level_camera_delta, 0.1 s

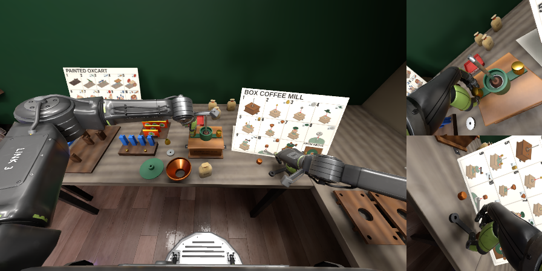R 350 525 306, 30 95 10, -33 0 95, 16, tips 18 25 107, 17 68 108, 6 44 74, -10 40 66, -21 39 60. L -49 442 443, 0 100 -1, -1 -1 -100, 16, tips 13 -32 124, 24 -63 125, 6 -62 124, -10 -40 63, -21 -39 57. Base. Head 0 47. Camera 555, 0 73 69, 100 0 0

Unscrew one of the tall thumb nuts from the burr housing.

R500501500500500500501t500501500i500500500m500500500r500500500l500500500 L501499501501441500485t504485495i498511497m500506498r500500498l501500498 B500500500
